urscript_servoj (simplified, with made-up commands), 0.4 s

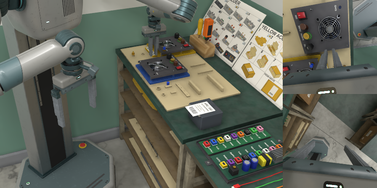R joints 66 49 -68 129 -100 102 -104, 467 -232 300, 0 0 -100, 0 -100 0, 128. L joints 70 26 131 119 -57 -73 -5, 142 599 82, 0 0 -100, -47 -88 0, 20. Torso joints 841. Base. Camera 1230 -819 1027, -52 63 -57, 77 64 1
right: servoj([1.1593, 0.8625, -1.1955, 2.2539, -1.7441, 1.7758, -1.8185])
right: rq_move(0)
left: servoj([1.2290, 0.4479, 2.2932, 2.0777, -0.9983, -1.2661, -0.0839])
left: rq_move(216)
set_torso([0.841])
set_base([0.000, 0.000, 0.0000])

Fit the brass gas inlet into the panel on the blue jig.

right: servoj([1.1590, 0.8620, -1.1962, 2.2520, -1.7450, 1.7758, -1.8197])
left: servoj([1.0181, 0.6144, 2.4180, 2.0652, -0.9319, -1.3885, -0.2860])
set_base([0.000, 0.000, 0.0001])
